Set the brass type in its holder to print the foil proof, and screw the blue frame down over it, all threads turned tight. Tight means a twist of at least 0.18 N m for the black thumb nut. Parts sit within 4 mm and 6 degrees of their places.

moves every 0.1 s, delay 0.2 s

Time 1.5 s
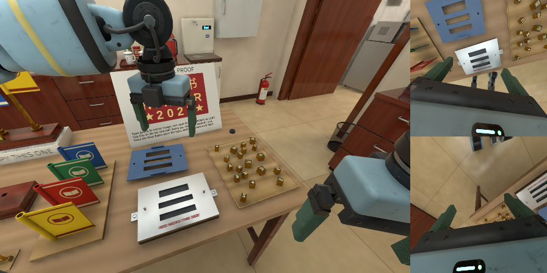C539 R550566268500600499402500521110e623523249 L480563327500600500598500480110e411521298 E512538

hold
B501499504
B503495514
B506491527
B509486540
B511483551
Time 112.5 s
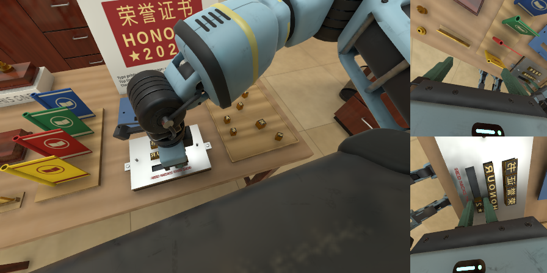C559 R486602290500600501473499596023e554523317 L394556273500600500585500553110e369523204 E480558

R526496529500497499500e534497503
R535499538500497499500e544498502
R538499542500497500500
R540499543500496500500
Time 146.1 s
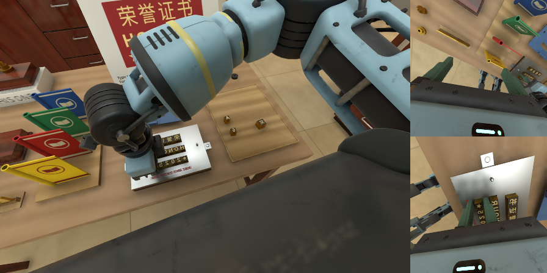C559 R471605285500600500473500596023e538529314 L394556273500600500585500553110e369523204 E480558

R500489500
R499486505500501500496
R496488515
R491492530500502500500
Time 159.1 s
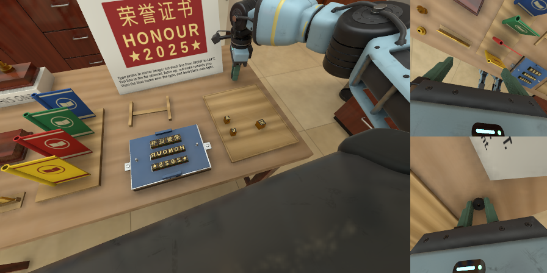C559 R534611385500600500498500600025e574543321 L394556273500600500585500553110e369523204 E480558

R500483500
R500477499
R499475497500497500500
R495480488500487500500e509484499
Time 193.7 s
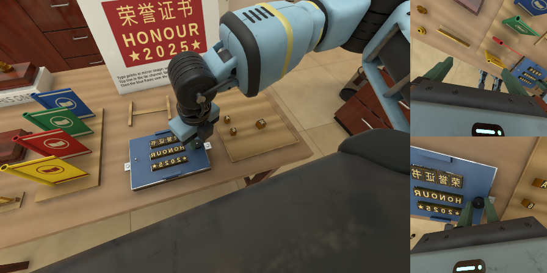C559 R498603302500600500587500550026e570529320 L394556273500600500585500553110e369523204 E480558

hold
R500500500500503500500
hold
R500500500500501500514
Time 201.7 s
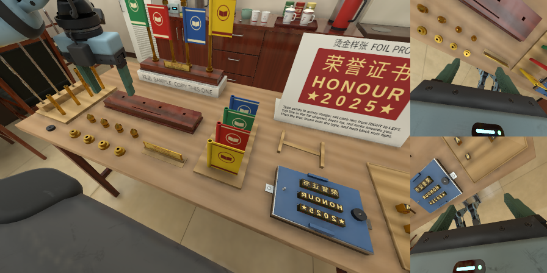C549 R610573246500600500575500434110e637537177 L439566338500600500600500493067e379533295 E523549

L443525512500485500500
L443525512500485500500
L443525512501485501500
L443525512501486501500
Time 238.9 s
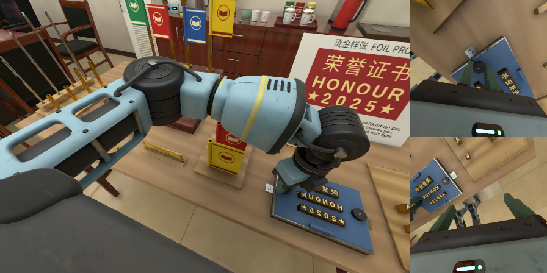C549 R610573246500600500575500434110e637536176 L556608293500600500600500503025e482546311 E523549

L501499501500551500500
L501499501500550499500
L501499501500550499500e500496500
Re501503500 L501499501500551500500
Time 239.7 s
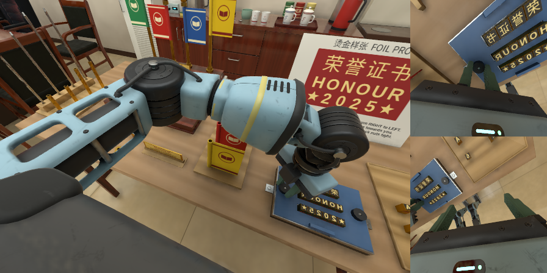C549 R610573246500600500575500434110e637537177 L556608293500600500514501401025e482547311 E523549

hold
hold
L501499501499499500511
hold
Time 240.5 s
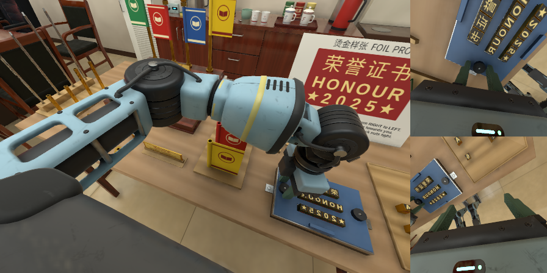C549 R610573246500600500575500434110e637537177 L556608293500600500488500401036e482547311 E523549

L500500500500458500500
L499500500500449500500
L499500500500447500500
L500500500500447500500
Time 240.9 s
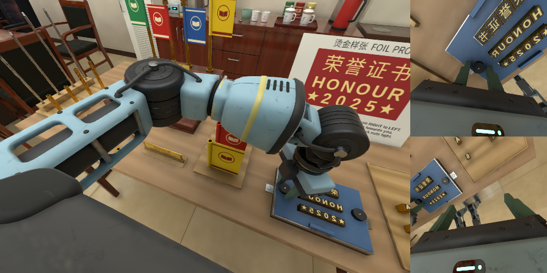C549 R610573246500600500575500434110e637537177 L556608293500600500531500405036e482547311 E523549

L500500500500447501500
L500500500500447501500
L500500500500447500500e500496500
L500500500500447500500
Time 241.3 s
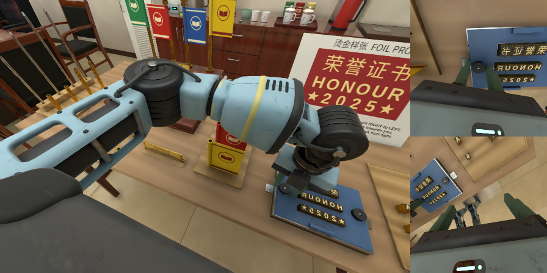C549 R610573246500600500575500434110e637537177 L556608293499600500594501466036e482547311 E523549

L500500500500447500500
L500501500500447500500
L500500500500447500500
L500500500500446500500
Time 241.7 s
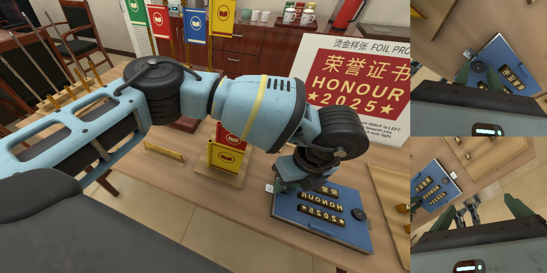C549 R610573246500600500575500434110e637537177 L556608293500600500593500536036e482546311 E523549

L500500500500447500500
L500500500500447500500e500496500
L500500500500447500500
L500500500500447500500
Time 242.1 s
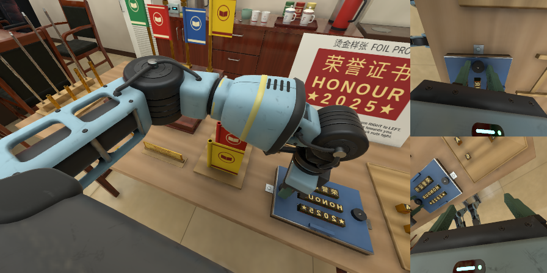C549 R610573246500600500575500434110e637537177 L556608293500600500538500593036e482545311 E523549

L500500500500447501500
L500500500500447501500
L500500500500447500500
L500500500500447500500
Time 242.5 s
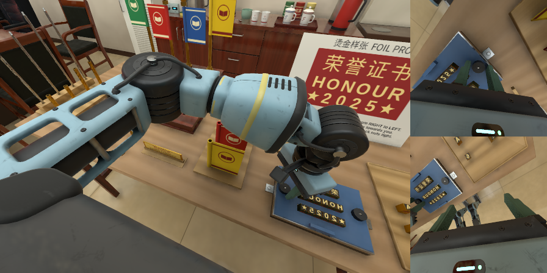C549 R610572246500600500575500434110e637537177 L556608293499600500459500591036e482544311 E523549

L500500500500450500500e499495500
L500500500500469500500
hold
L500500500500499500500
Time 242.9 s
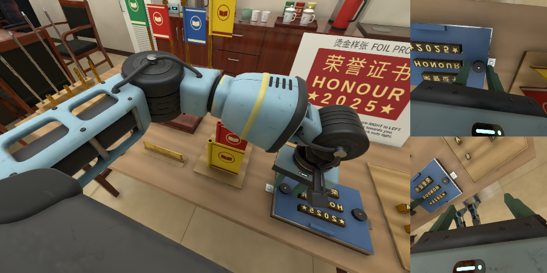C549 R610572246500600500575500434110e637537177 L556608293500600500408500539036e482543311 E523549

L500500500500500500480
hold
hold
hold
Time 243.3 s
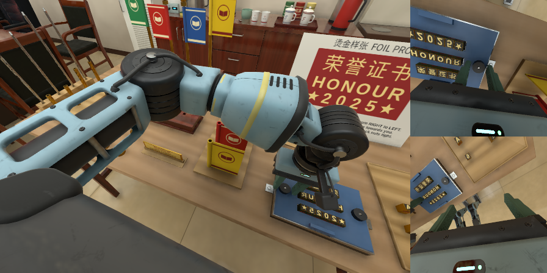C549 R610573246500600500575500434110e637537177 L556608293500600500407500536028e482543311 E523549

L500500500500504500500
L500500500500522500500
L500500500500542500500
L500500500500551500500
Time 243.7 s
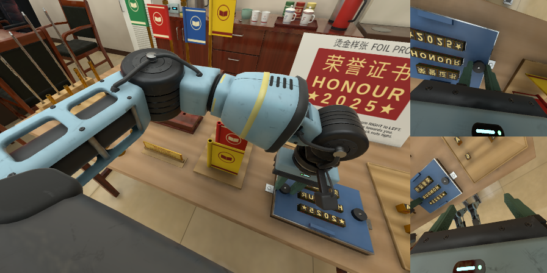C549 R610573246500600500575500434110e637537177 L556608293500600500409500542026e482543311 E523549

L500500500500553500500
L500499500500553500500
L500499500500552500500
L500499500500552499500
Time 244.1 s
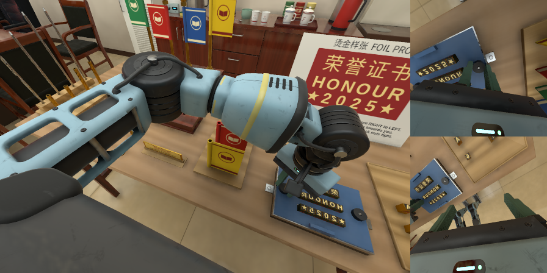C549 R610573246500600500575500434110e637537177 L556608293499600500474500596026e482545311 E523549

L500499500500553499500
L500499501500553500500
L500499501500553500500
L500499501500552500500e500499500
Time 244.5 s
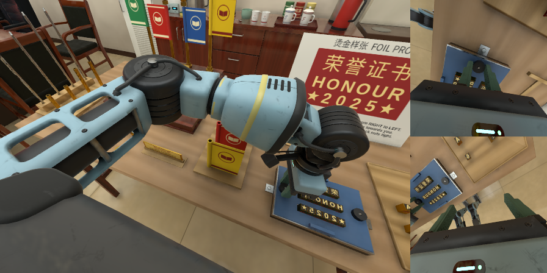C549 R610573246500600500575500434110e637537177 L556608293500600500542500591026e482546311 E523549

L500499501500552500500
L500499501500553500500
L500499501500553500500
L500499501500552499500
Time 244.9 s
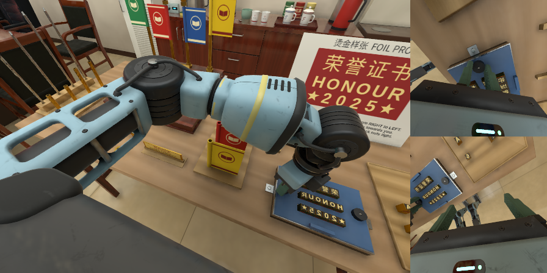C549 R610572246500600500575500434110e637537177 L556608293500600500594500533026e482546311 E523549

L501499501500549499500
L501499501500531500500
L501499501
hold
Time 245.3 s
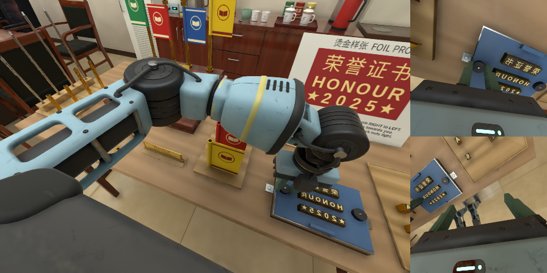C549 R610572246500600500575500434110e637537177 L556608293500600500592500462027e482547311 E523549

L500499500500501499500
hold
hold
L500499500500509500500
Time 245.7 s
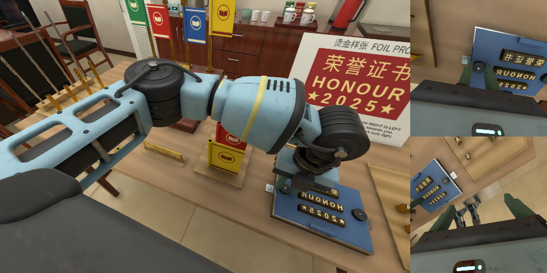C549 R610572246500600500575500434110e637537177 L556608293500600500591500458027e482547311 E523549

L500499500500516500500
L500499500500512500500
hold
hold
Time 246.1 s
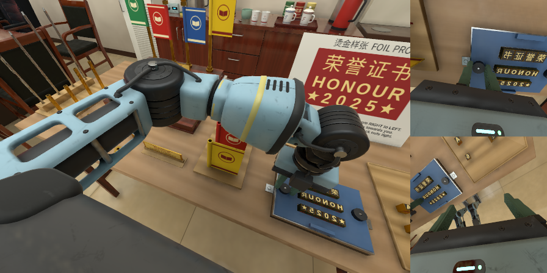C549 R610572246500600500575500434110e637537177 L556608293500600500584500445027e482547311 E523549

L500499500500509500500
L500499500500516500500
L500500500500512500500
hold
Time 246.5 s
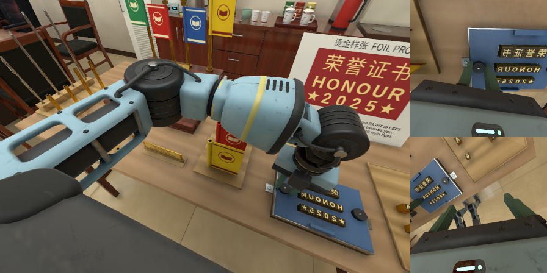C549 R610572246500600500575500434110e637537177 L556608293500600500578500438027e482547311 E523549

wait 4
L500501500
hold
hold
L500501500500508500500
L500501500500515500500
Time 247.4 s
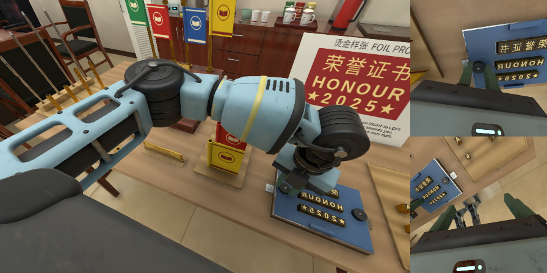C549 R610572246500600500575500434110e637537177 L556608293500600500574500432026e482547311 E523549

L500501500500511500500
Le499497500
hold
hold
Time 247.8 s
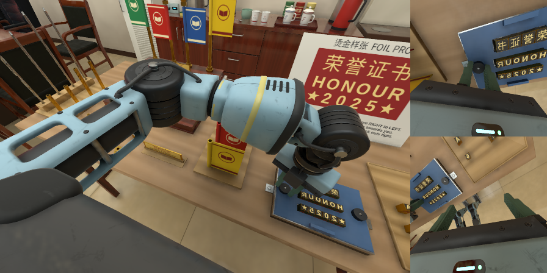C549 R610572246500600500575500434110e637537177 L556608293500600500564500423025e482546311 E523549

L500501500500501500515
hold
hold
hold
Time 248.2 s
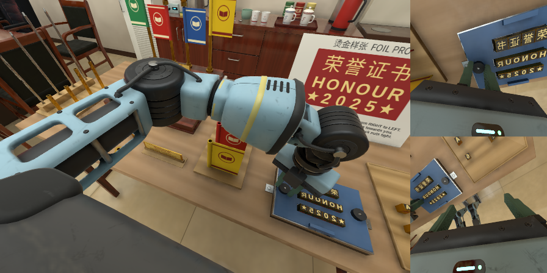C549 R610573246500600500575500434110e637537177 L556608293500600500563500423032e482547311 E523549

L500498500
L500491500
L499482500500499500540
L498475498500496500540
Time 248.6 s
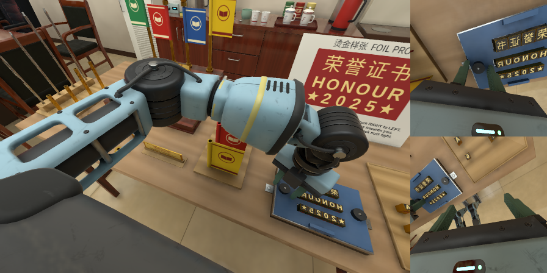C549 R610573246500600500575500434110e637537177 L556607293500600500563500422040e482546311 E523549

L496470495500492500540
L490464490500482500540
L485458486500473500527
L484455484500469500500
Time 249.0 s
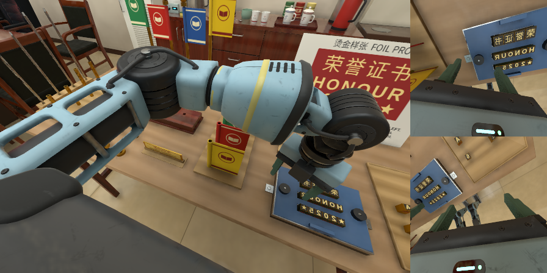C549 R610573246500600500575500434110e637537177 L555596291500600500570500429090e480539312 E523549

L484456485500470501500
L488467488499477501500e493477498
L493480492499486500500e495483498
L497491497500494500500e498493499
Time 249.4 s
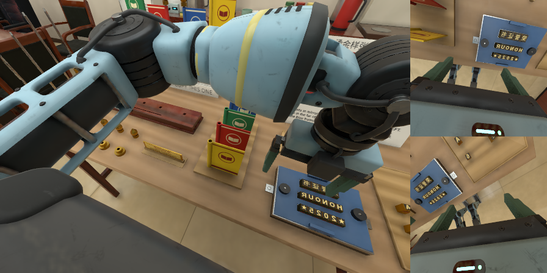C549 R610573246500600500575500434110e637537177 L547575284500600500595500469110e476527312 E523549

Le501498499
hold
hold
hold
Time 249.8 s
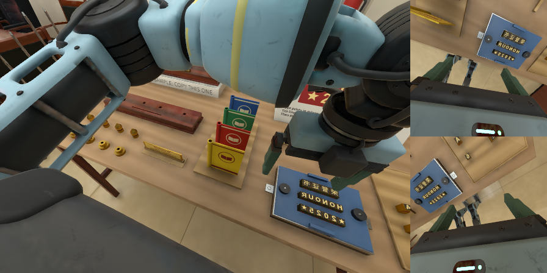C549 R610573246500600500575500434110e637537177 L547573283500600500597500474110e476525311 E523549

hold
hold
hold
hold
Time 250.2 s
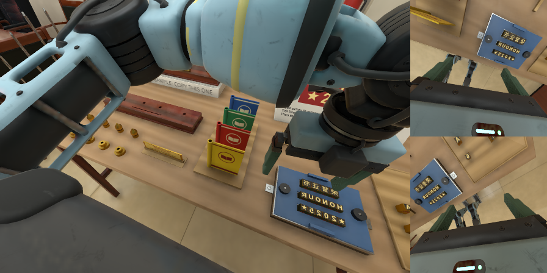C549 R610573246500600500575500434110e637537177 L547573283500600500597500474110e476525311 E523549

hold
hold
